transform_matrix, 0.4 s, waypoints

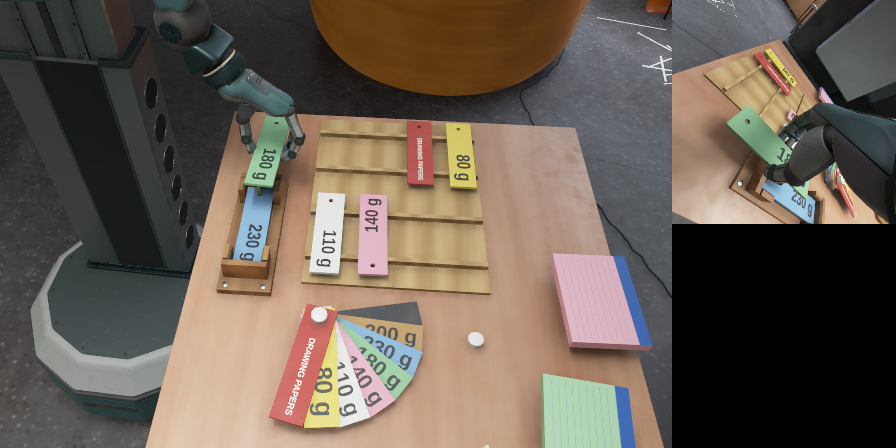R 141 429 908, 15 -3 -99, 0 100 -3, 39, tips 16 19 124, 21 72 125, 4 73 126. Base. Camera 855 618 1583, -64 -7 -76, -12 99 1
matrix: -0.989 -0.002 0.148 0.141 -0.006 1.000 -0.029 0.429 -0.148 -0.029 -0.989 0.908; gripper: 0.039; thumb: 0.016 0.019 0.124; index: 0.021 0.072 0.125; middle: 0.004 0.073 0.126
base: 0.000 0.000 0.000

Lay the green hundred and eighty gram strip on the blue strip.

matrix: -0.989 -0.003 0.147 0.140 -0.007 1.000 -0.029 0.430 -0.147 -0.029 -0.989 0.908; gripper: 0.024; thumb: 0.016 0.036 0.120; index: 0.021 0.061 0.122; middle: 0.004 0.066 0.123
base: 0.099 0.002 0.038
